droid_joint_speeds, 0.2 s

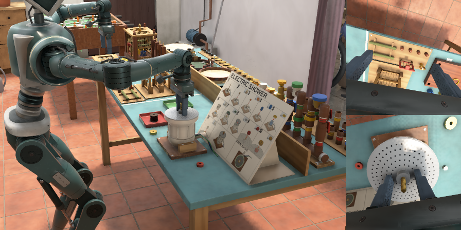R joints 98 65 -99 93 -87 88 -153, 477 -378 161, 1 1 -100, -2 100 1, 40. L joints 109 71 -91 122 -76 101 -127, 360 294 253, 0 0 -100, 0 100 0, 110. Torso joints 385. Base. Camera -124 -1718 791, 35 84 -41, 92 -39 0

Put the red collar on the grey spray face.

[0.07, 0.00, 0.04, 0.00, 0.03, 0.10, 0.00, 0.64, 0.00, 0.00, 0.00, 0.00, 0.00, 0.00, 0.00, 0.00, 0.001, 0.000, 0.000, 0.00]
